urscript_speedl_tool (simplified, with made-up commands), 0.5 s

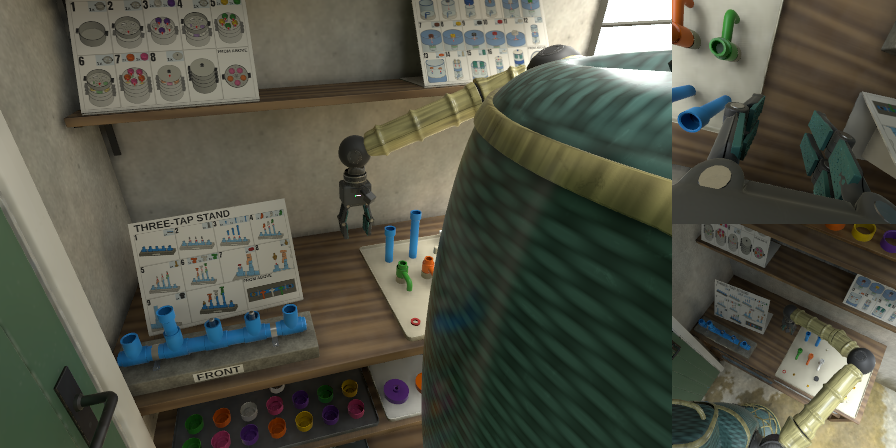R 38 541 950, 0 100 0, -97 0 -23, 56. Base. Camera 722, -2 48 88, 100 4 0

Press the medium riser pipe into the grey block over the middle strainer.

speedl(in_tool([-0.086, -0.199, 0.015, 0.00, 0.00, 0.00]), a=5)
rq_move(128)
set_base([0.000, 0.000, 0.000])
